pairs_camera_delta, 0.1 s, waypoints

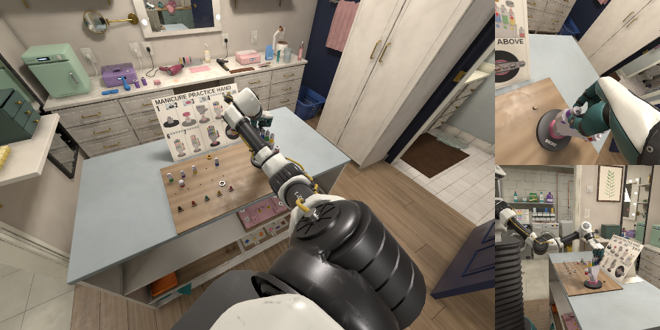R 50 -153 832, 2 67 74, 57 -62 54, 5, tips 16 33 124, 16 59 125, 7 46 62, -10 43 55, -22 42 51. Base. Head -48 46. Camera 677, 1 -68 -73

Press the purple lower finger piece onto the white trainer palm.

position x=+0 y=+0 z=+0 grip=-5 thumb thumb_x=+2 thumb_y=+13 thumb_z=-4 index index_x=+2 index_y=-13 index_z=-5 middle middle_x=+0 middle_y=-1 middle_z=+1 ring ring_x=+0 ring_y=+0 ring_z=+1 little little_x=+1 little_y=-1 little_z=+1 | base forward=+0 left=+0 turn_left=+0.0 | head pan=+0.2 tilt=+0.0
